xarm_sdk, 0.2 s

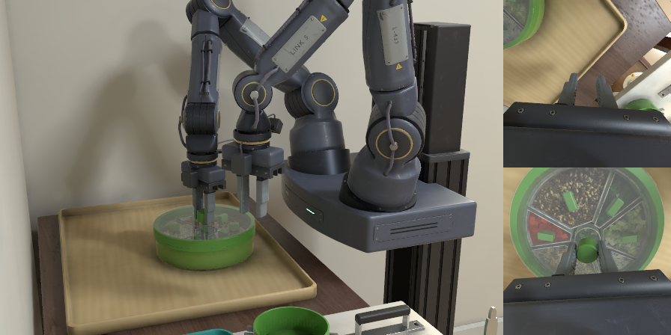R 391 -53 96, 0 0 -100, -34 94 0, 31. L 361 199 194, 0 0 -100, -57 82 0, 28. Base. Camera 728 1247 595, -32 -91 -28, -94 33 -1
right.set_servo_cartesian([390.5, -52.6, 96.0, -180.0, 0.2, -160.2])
right.set_gripper_position(242)
left.set_servo_cartesian([361.0, 199.4, 194.5, -180.0, 0.0, -145.0])
left.set_gripper_position(220)
base.move(0.0, 0.0, 0.0)

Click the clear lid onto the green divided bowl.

right.set_servo_cartesian([390.7, -53.1, 96.2, -180.0, -0.1, -160.2])
right.set_gripper_position(171)
left.set_servo_cartesian([362.5, 199.5, 194.8, -180.0, 0.0, -145.0])
base.move(0.0, 0.1, 0.0)
